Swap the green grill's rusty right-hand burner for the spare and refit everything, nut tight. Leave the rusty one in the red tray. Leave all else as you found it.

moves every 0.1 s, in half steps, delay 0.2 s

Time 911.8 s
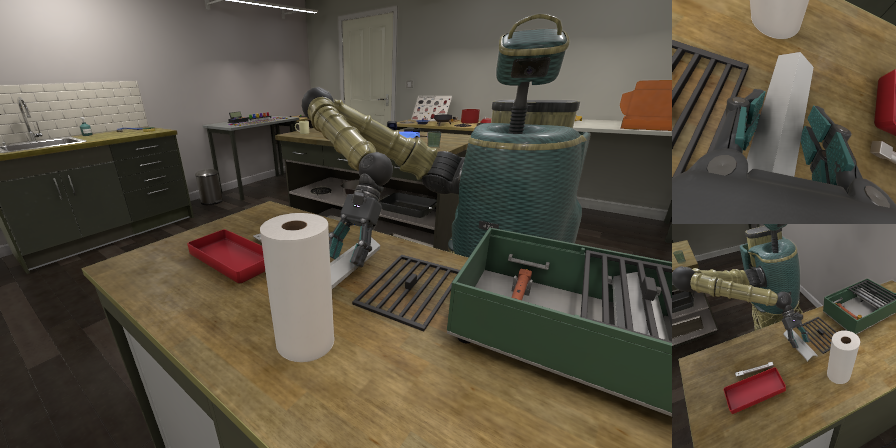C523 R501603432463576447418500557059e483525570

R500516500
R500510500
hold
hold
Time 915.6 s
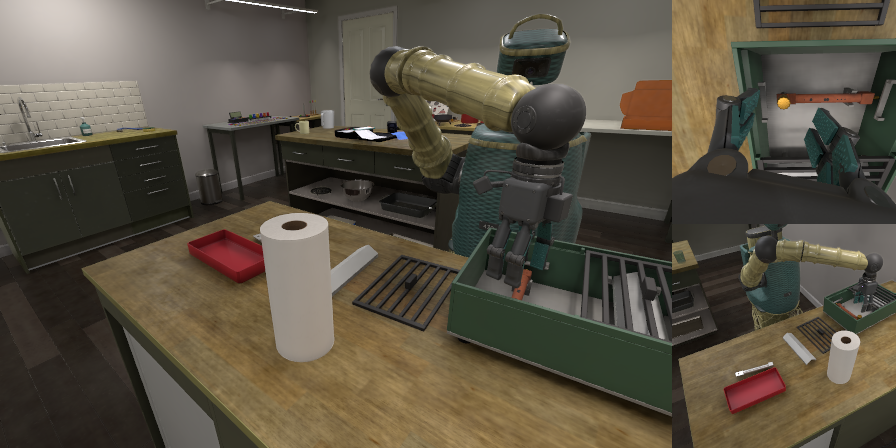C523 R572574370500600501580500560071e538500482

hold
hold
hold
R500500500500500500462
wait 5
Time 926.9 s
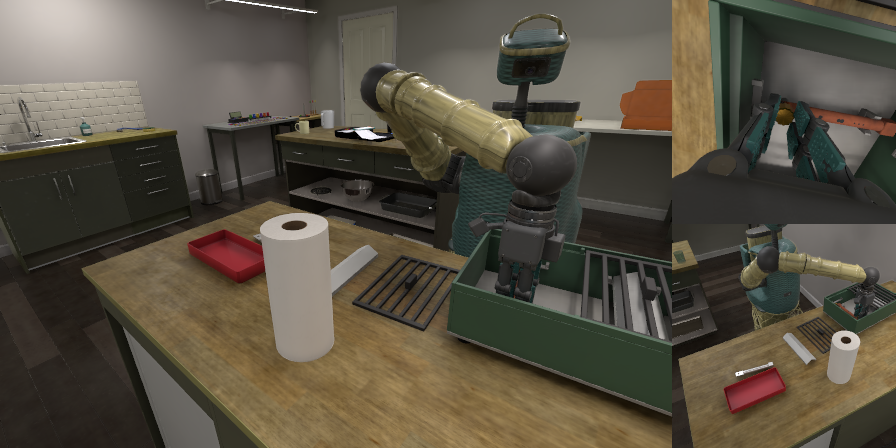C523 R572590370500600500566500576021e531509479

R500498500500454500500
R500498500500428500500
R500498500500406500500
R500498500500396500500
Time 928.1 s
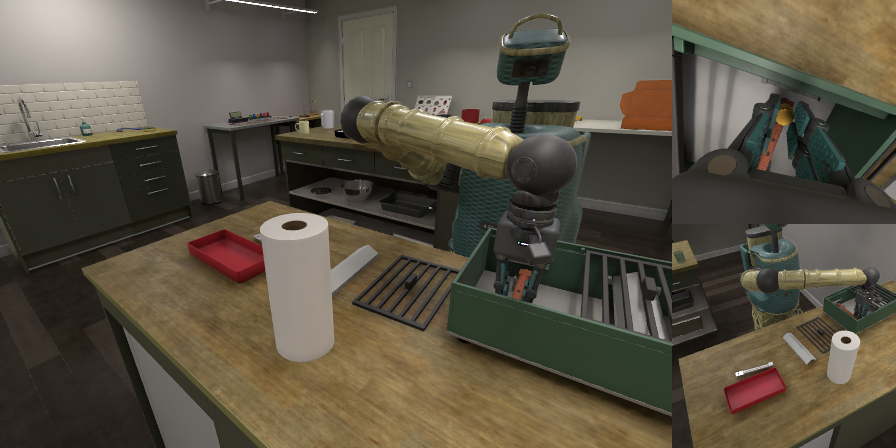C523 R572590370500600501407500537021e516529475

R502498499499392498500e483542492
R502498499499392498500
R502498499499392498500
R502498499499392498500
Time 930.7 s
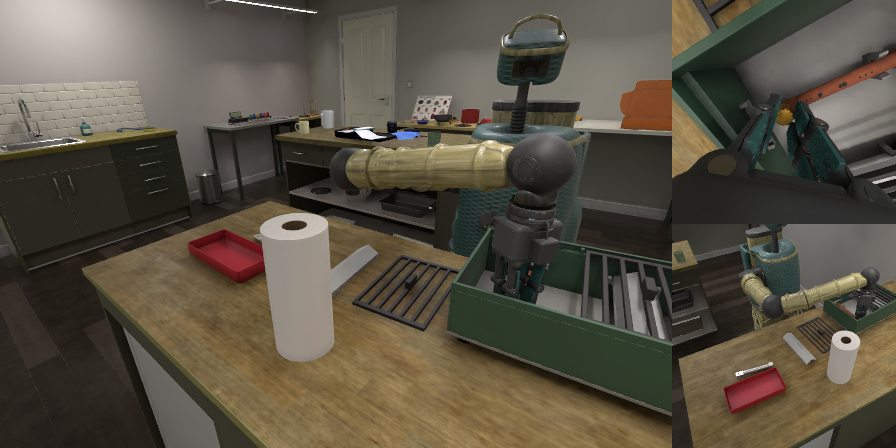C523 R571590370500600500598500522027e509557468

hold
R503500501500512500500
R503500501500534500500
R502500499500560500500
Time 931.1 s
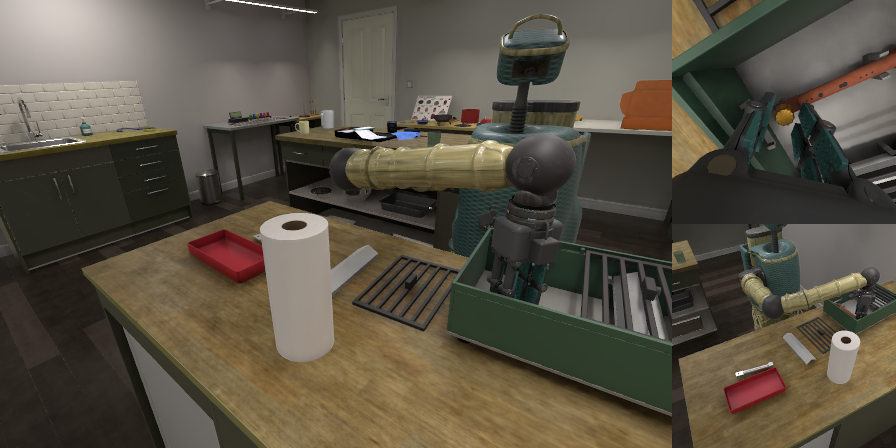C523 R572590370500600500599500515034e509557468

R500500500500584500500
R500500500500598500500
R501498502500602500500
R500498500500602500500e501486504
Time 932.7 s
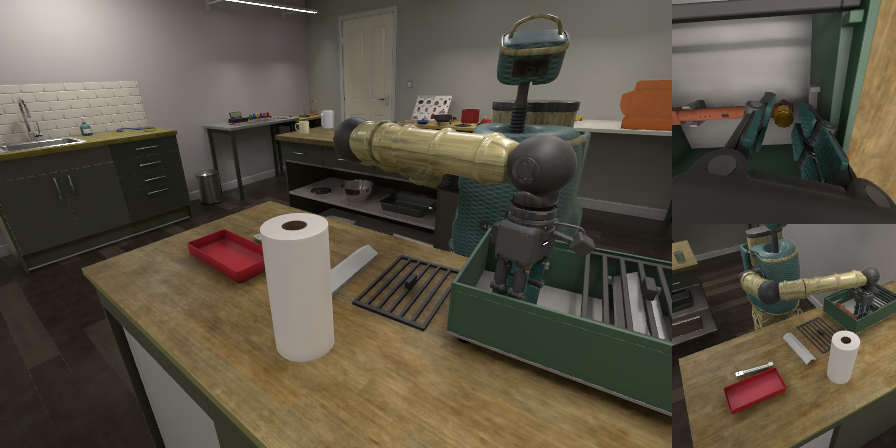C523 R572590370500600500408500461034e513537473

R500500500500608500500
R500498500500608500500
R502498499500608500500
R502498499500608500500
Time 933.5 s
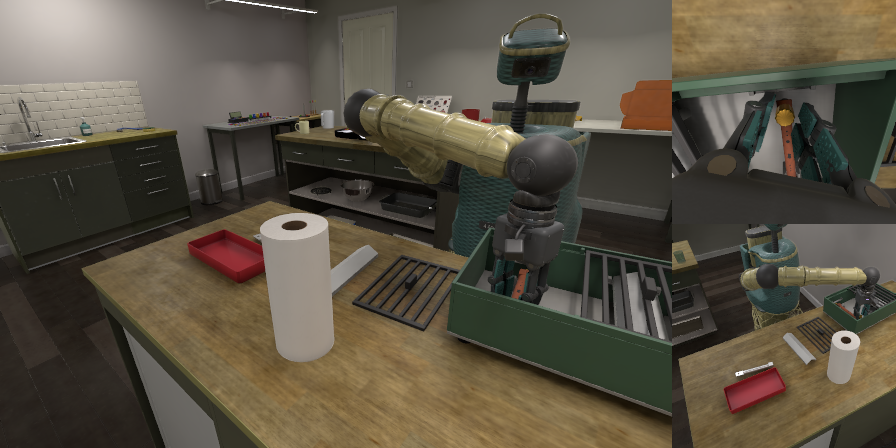C523 R572590370500600500464500593034e521521476

R500498500500606500500
R501500502500604500500
R500500500500586500500
R500498500498562501500
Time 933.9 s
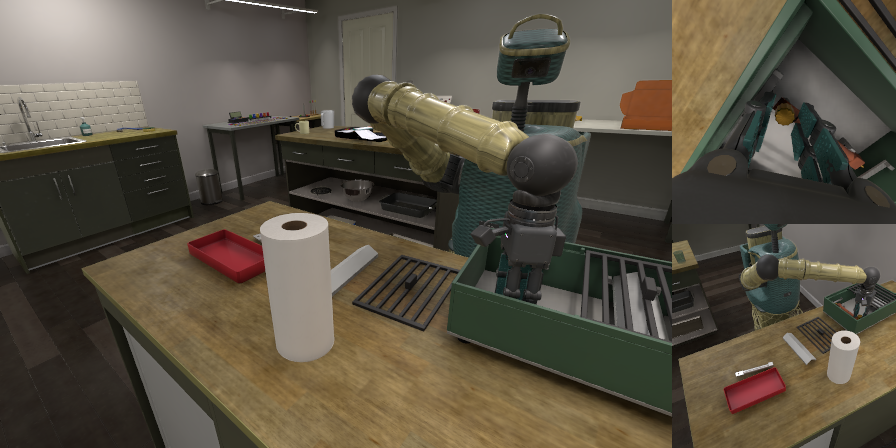C523 R572590370500600500541500591034e527513478

R500498500498532501500
R500500500500510500500
hold
R500500500
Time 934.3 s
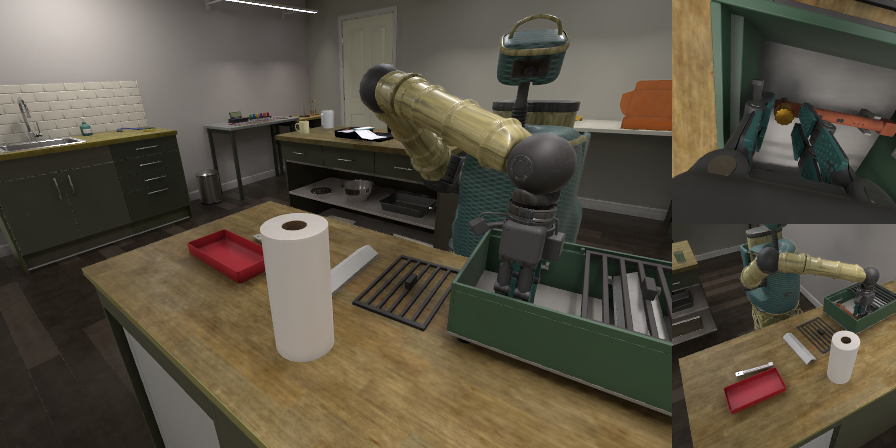C523 R572590370500600500566500575034e530509479

hold
hold
hold
R500500500500500500466
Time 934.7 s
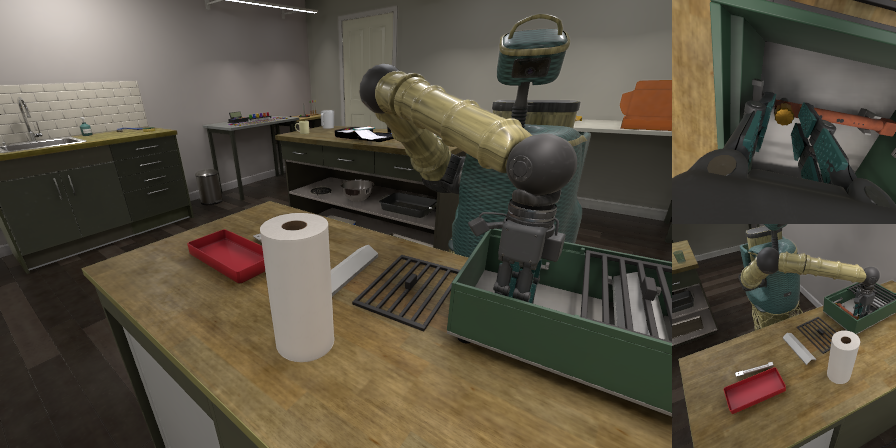C523 R572590370500600500566500575034e530509479

hold
R503500501
hold
R503500501500496500500
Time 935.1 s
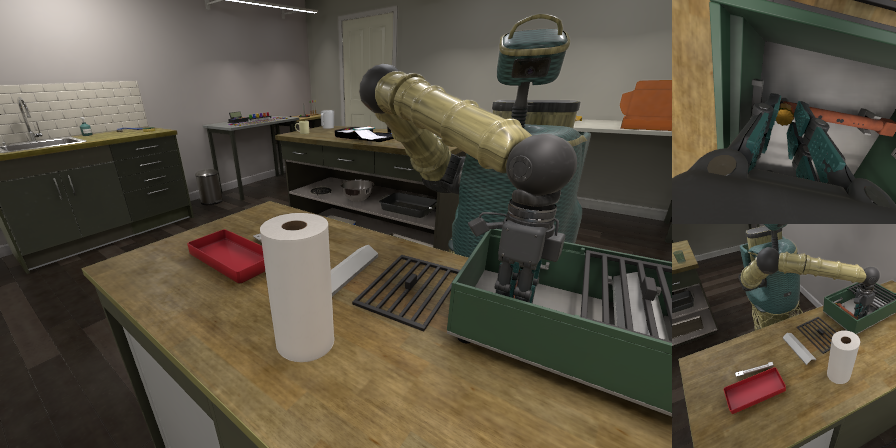C523 R572590370500600500566500575021e530509479

R503500501500476500500
R501500502500450500500
R501500502500422500500
R502500499500402500500
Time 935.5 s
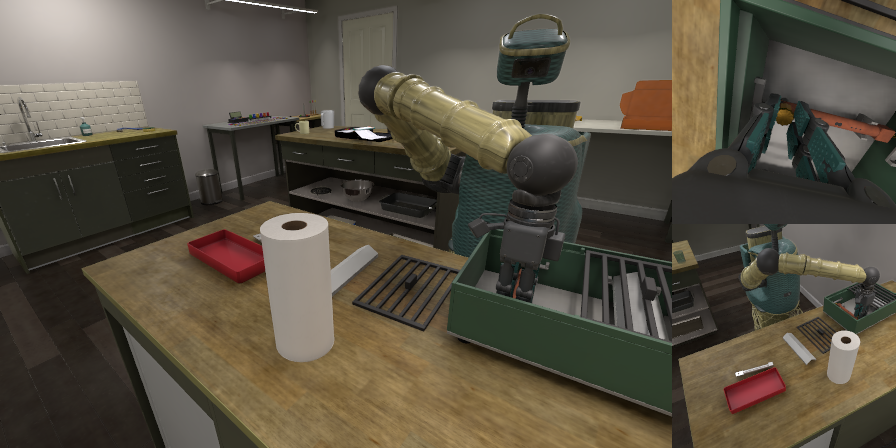C523 R572590370500600500551500586021e528511478

R502500499500394500500
R502500499501390497500
R502500499501390497500
R502500499501390497500
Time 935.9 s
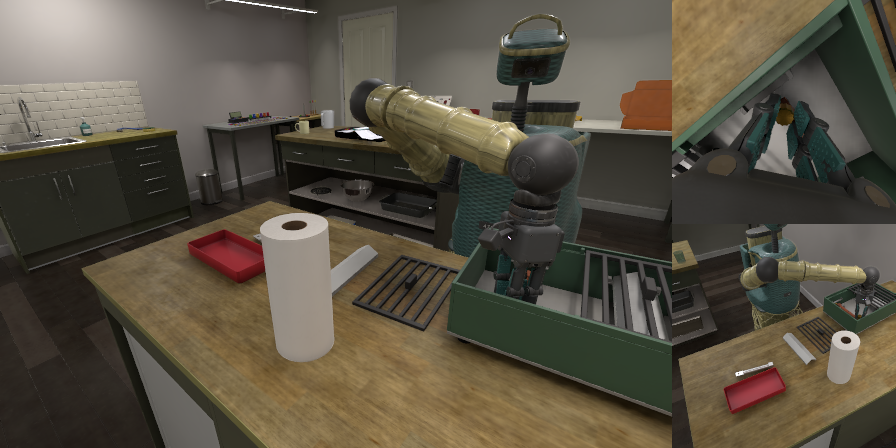C523 R572590370499600500478500598021e522519477

R502500499500390500500
R502500499500390500500e476546489
R502500499500392500500
R502500499499392498500
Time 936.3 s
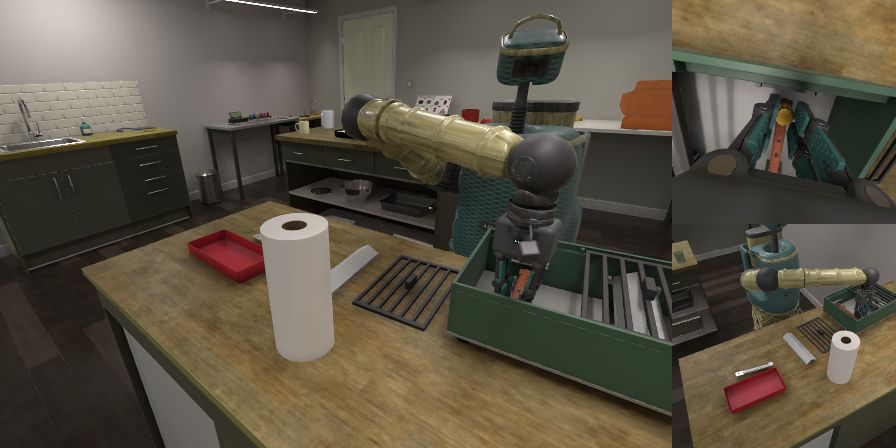C523 R572590370499600500410499543021e517528475

R503500498499390498500
R503500498501390497500
R503500498502390499500
R503500498499390498500
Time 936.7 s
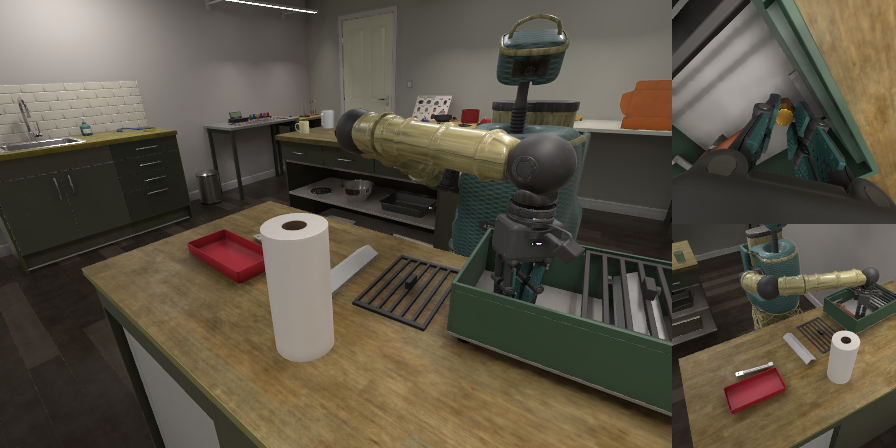C523 R572590370499600500406500465021e513536473

R503500498499390498500
R503500498499392498500
R504500499499392498500e488536493
R504500499499394498500
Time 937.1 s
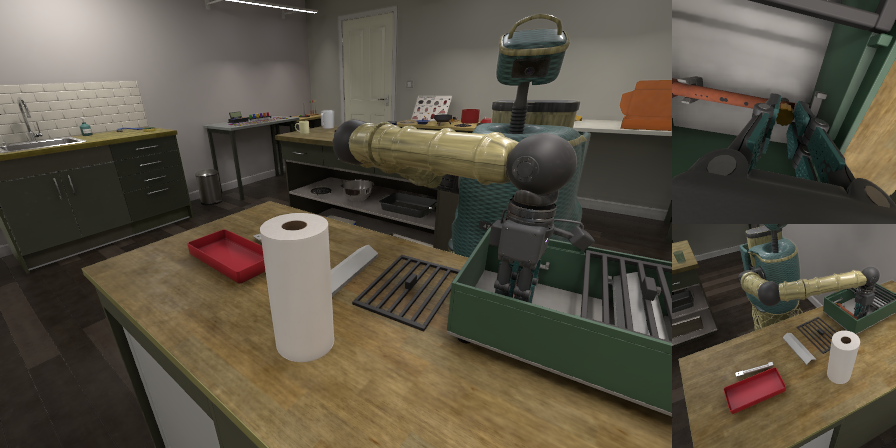C523 R571590370499600500459500409021e512542472

R504500499502396499500
R504500499502396499500
R504500499501396497500
R504500499499396498500
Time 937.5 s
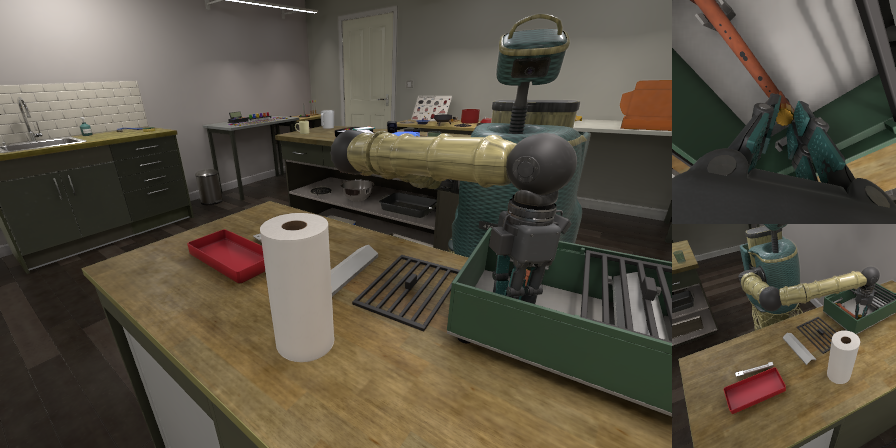C523 R571590370499600500525500403021e510548470

R504498499500394500500e496530493
R503498501500394500500
R503496501501396497500
R503496501502396499500
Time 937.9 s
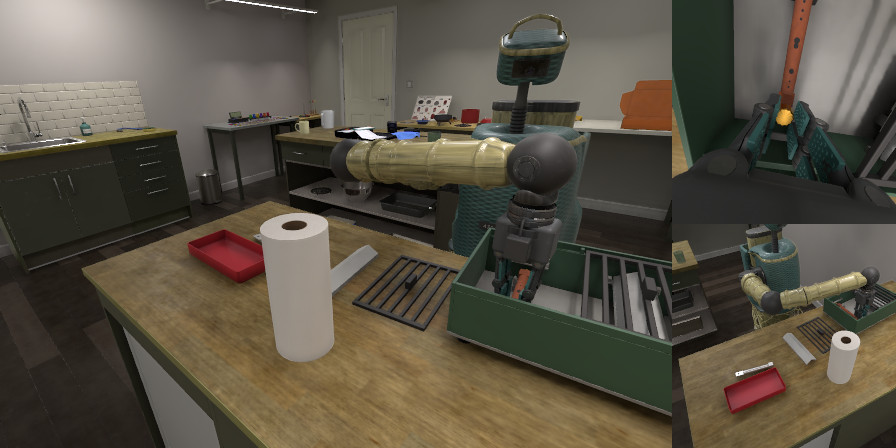C523 R571590370499600500590501456021e509553469

R503494501500406500500
R503494501499426498500
R503494501499452498500
R503492501500478500500
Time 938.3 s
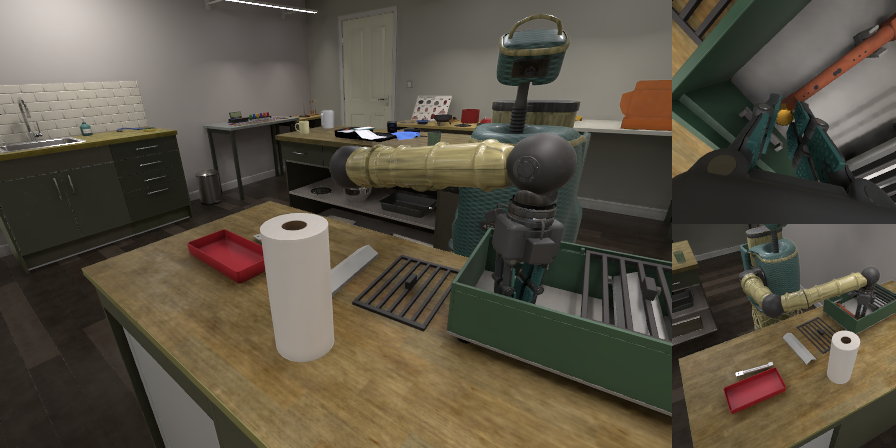C523 R571590370500600500599500512021e509556468

hold
hold
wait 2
R502498499499500498513
R502500499499504498500
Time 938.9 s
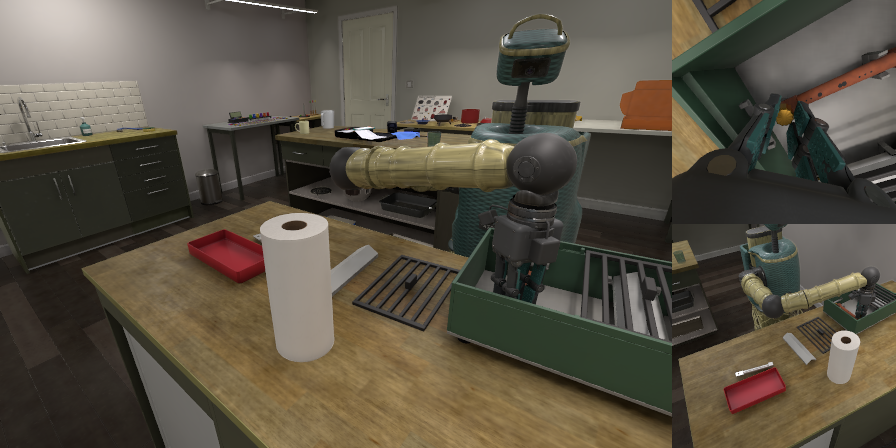C523 R571590370499600500598500521021e509556468

R500502500500524500500
R500502500500548500500e500500500
R500500500500574500500
R500500500500594500500
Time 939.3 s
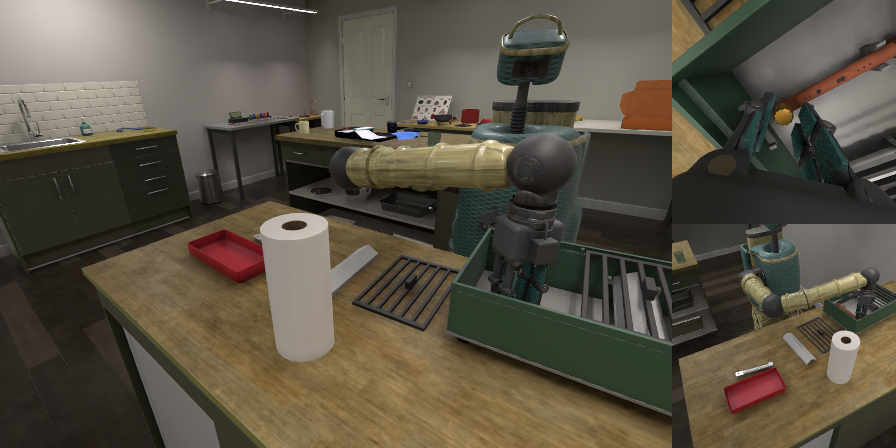C523 R572590369500600500600500496034e509556468

R500500500500602500500
R501498502500602500500
R500500500502602499500
R500500500499604498500e501484504
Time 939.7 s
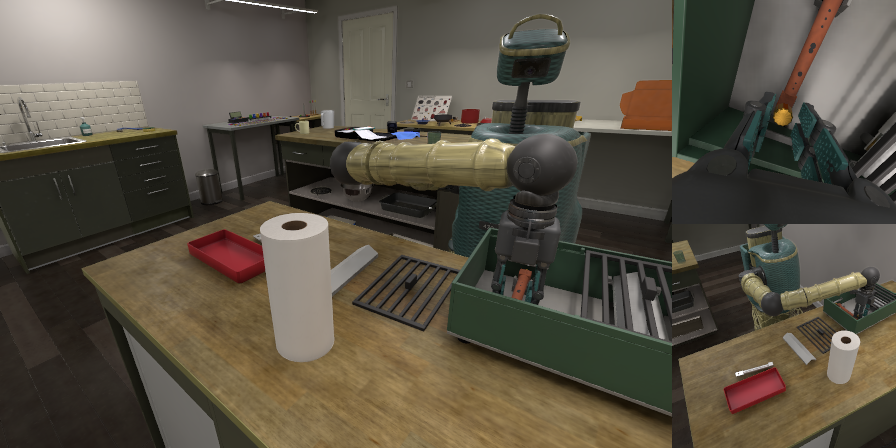C523 R572590369499600500577500436034e510552469

R500498500500604500500
R500500500500602500500
R502500499500604500500
R500500500500606500500
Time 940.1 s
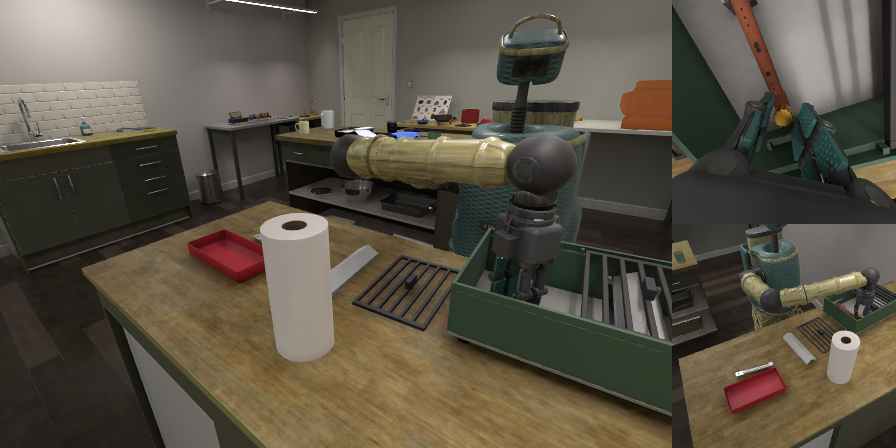C523 R572590369500600500511500401034e510548470

R501498502500608500500
R501498502500608500500e504478507
R500498500500608500500
R500500500499608498500
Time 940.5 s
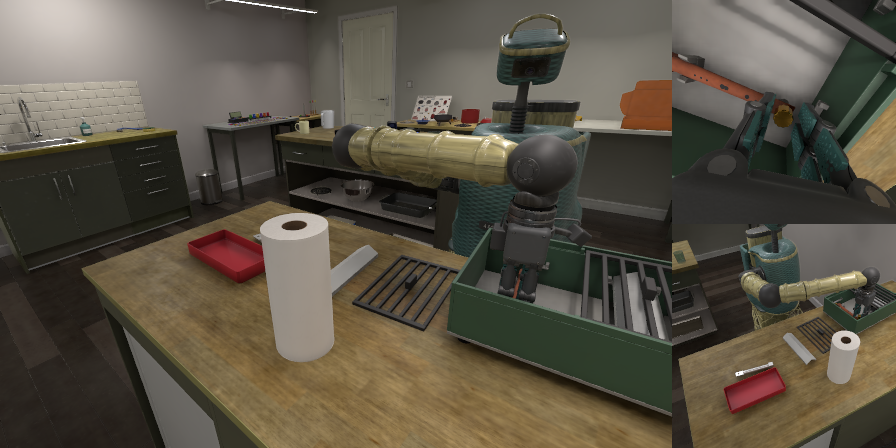C523 R572590370500600500429500429034e512542471

R500498500500608500500
R501498502500608500500
R502500499500606500500
R500500500500606500500
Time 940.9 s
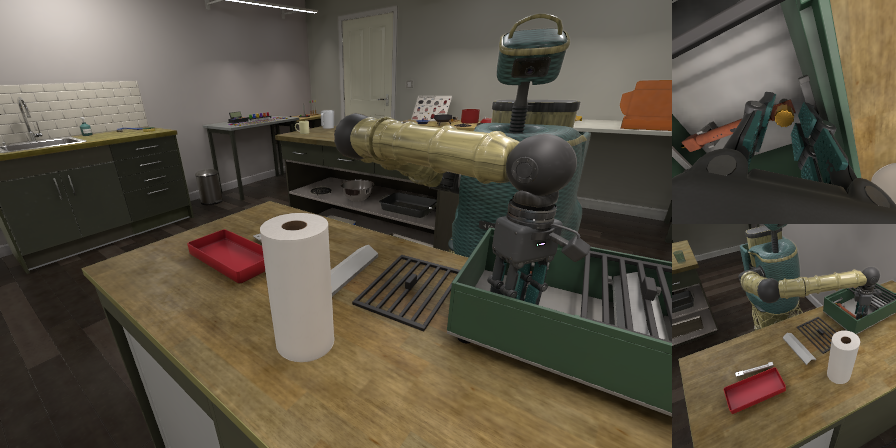C523 R572590369500600500400500502034e514535473

R500498500500608500500
R500498500500608500500
R500500500500608500500e517468508
R502500499500608500500
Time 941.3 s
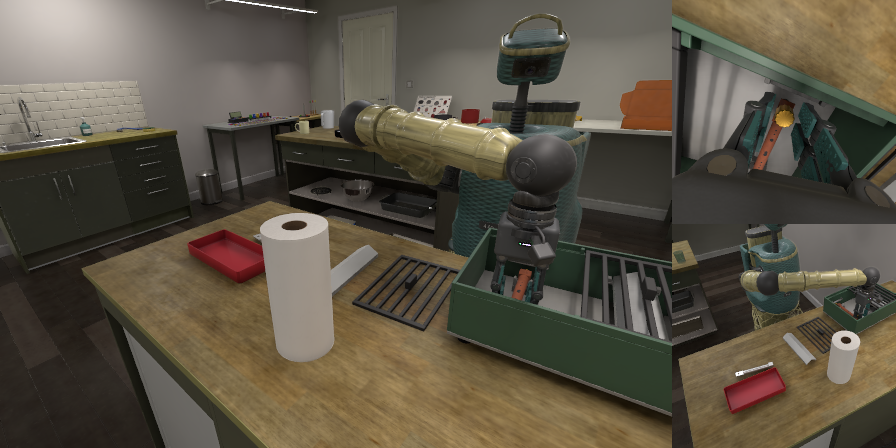C523 R572590369500600500431500573034e517527475

R501500502500608500500
R501498502500608500500
R500498500500608500500
R499498498500608500500
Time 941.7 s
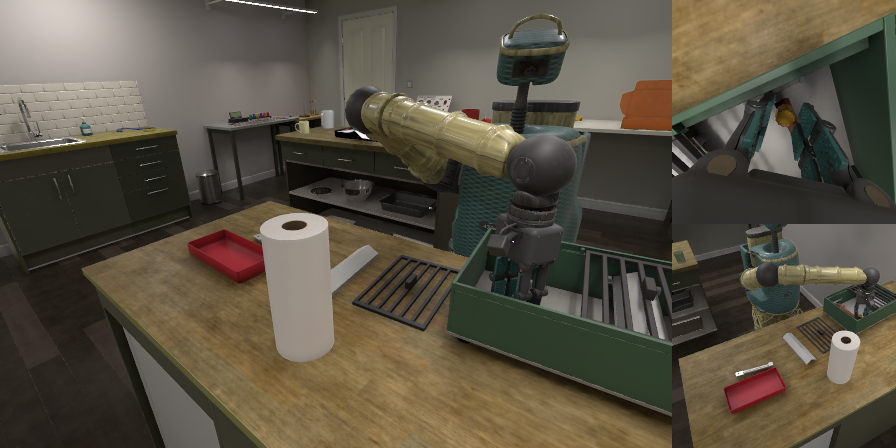C523 R572590370500600500495500600034e522519477

R500498500500594500500
R501500502500572500500
R500500500500544500500e511486502
R500500500500518500500
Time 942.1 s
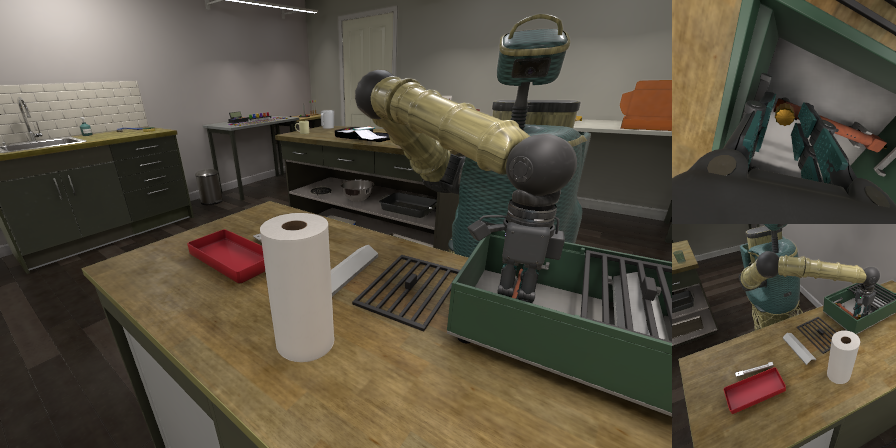C523 R572590370500600500559500581034e528511478

hold
hold
hold
R500500500500500500466
hold
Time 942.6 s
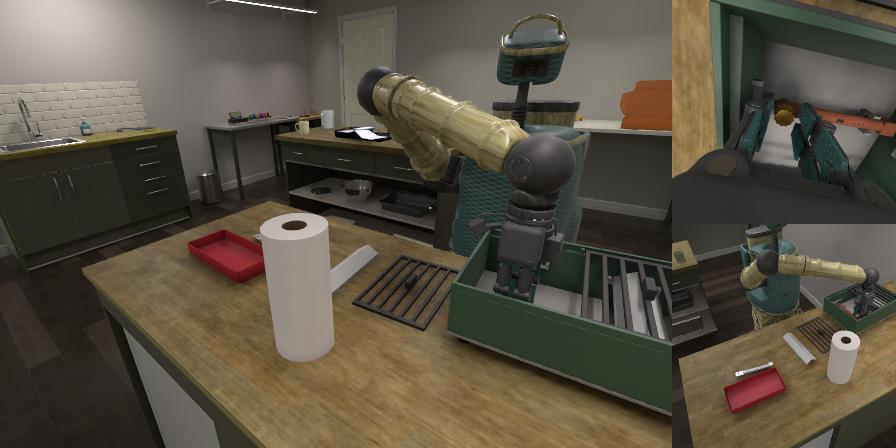C523 R572590370500600500565500576034e529511478

hold
hold
R500500500500494500500
R500500500500472500500
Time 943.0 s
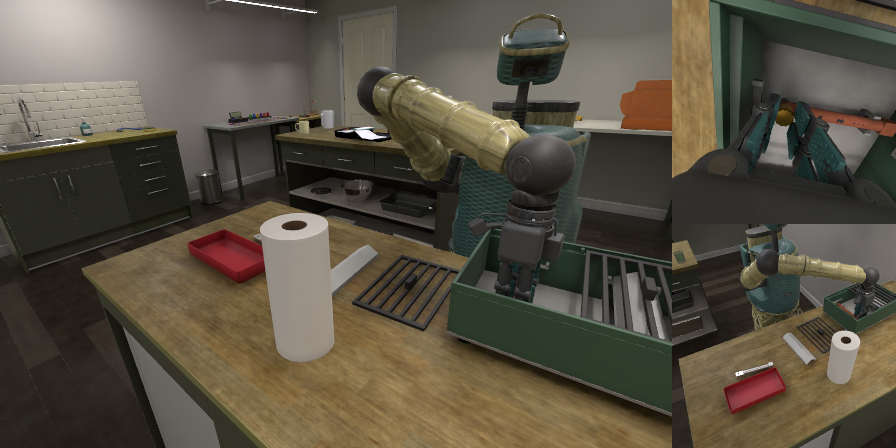C523 R572590370501600500565500576021e529511478

R500500500500446500500
R500500500500420500500
R500500500500402500500
R500498500500394500500
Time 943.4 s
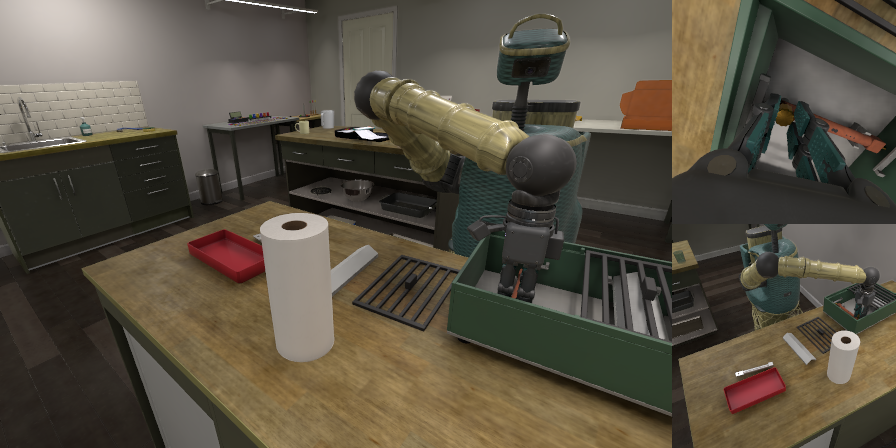C523 R572590370500600500534500594021e525515478

R500498500500392500500
R500498500500392500500
R500498500499392498500
R502498499499392498500e475546490
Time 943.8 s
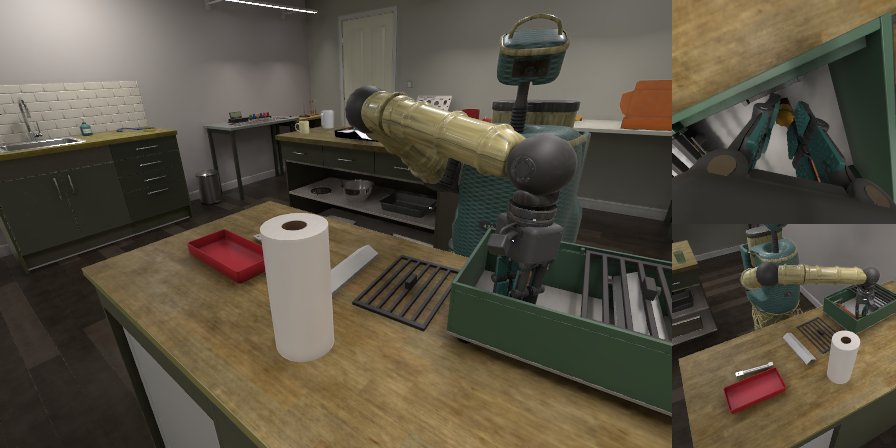C523 R572590370500600500447500585021e520523476

R502498499500392500500
R501498497499392498500
R502498499499392498500
R502498499499392498500
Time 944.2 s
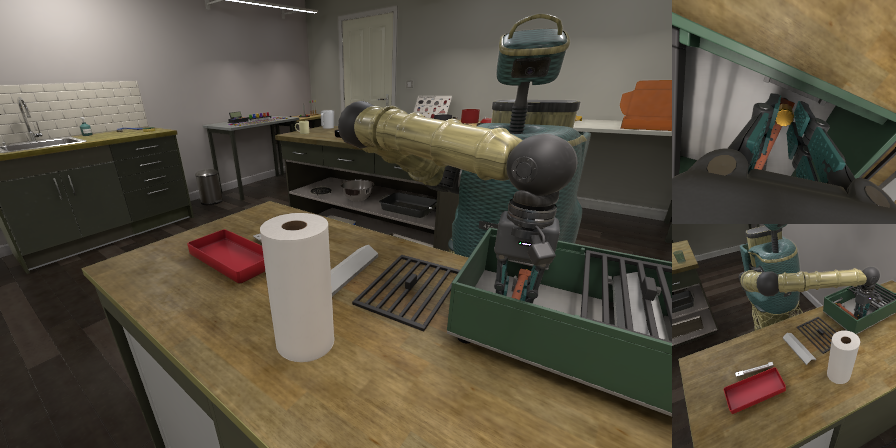C523 R572590370500600501402500521021e515532474

R502498499499392498500
R502498499499392498500
R502498499499392498500
R502498499499392498500e491536489
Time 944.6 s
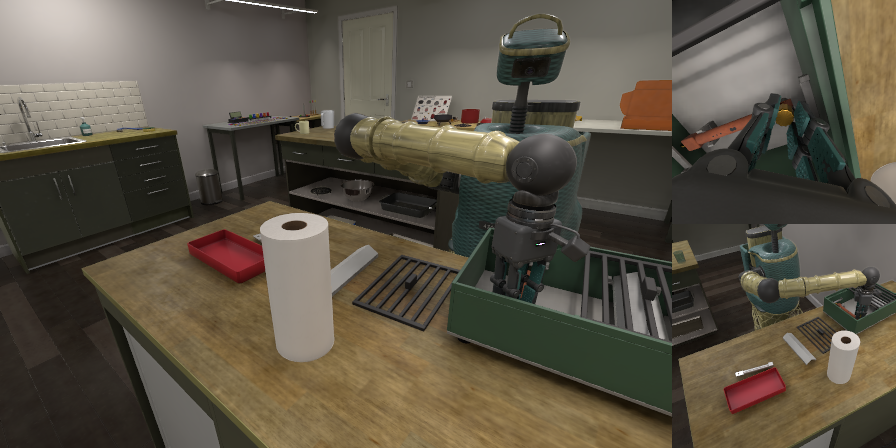C523 R572590370500600501412500453021e512539473

R502498499499392498500
R502498499499394498500
R502498499500396500500
R502498499500396500500
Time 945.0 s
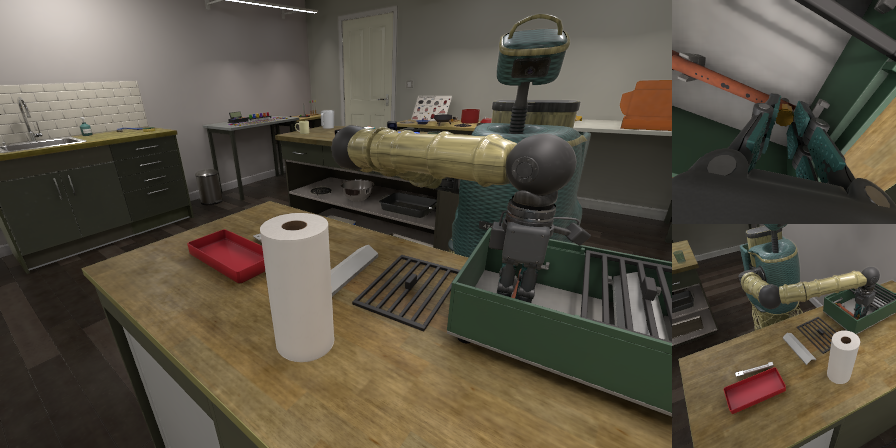C523 R571590370500600500481500402021e511545471

R502498499499396498500
R502498499499396498500e494528494
R502498499500398500500
R502498499500398500500
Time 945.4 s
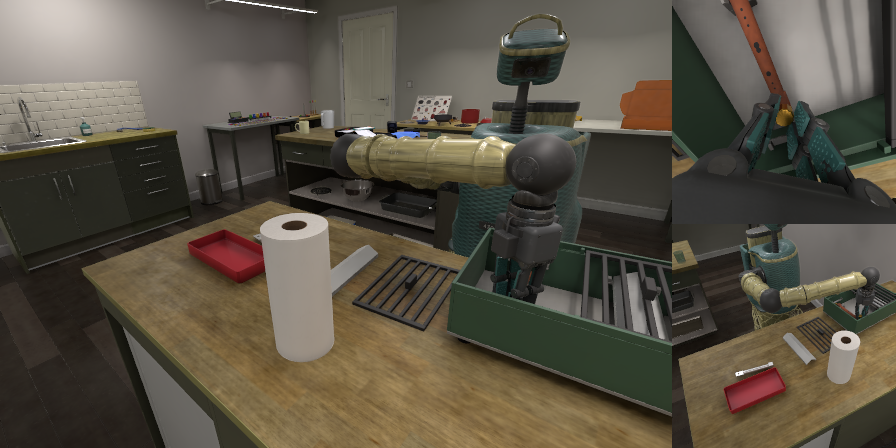C523 R571590370500600500555500416021e510550470

R502496499500396500500
R502496499500396500500
R500494500500398500500e498522494
R500494500500410500500
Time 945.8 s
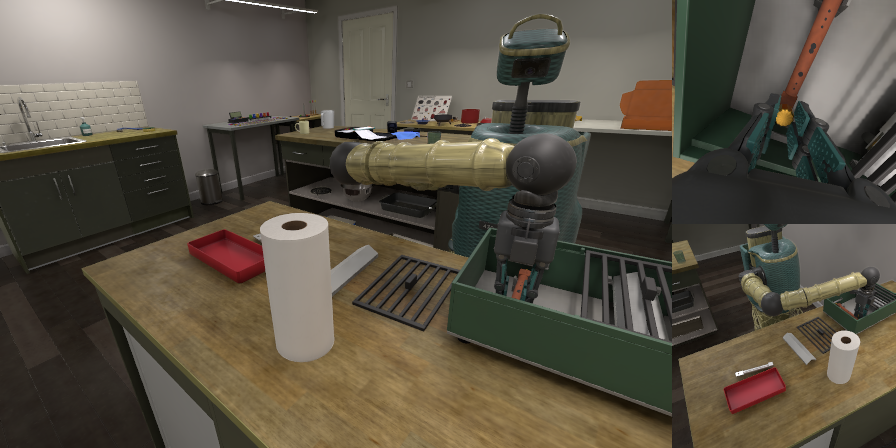C523 R571590370500600500595500469021e509554469

R500492500500428500500
R500492500500456500500
R500492500500482500500
hold
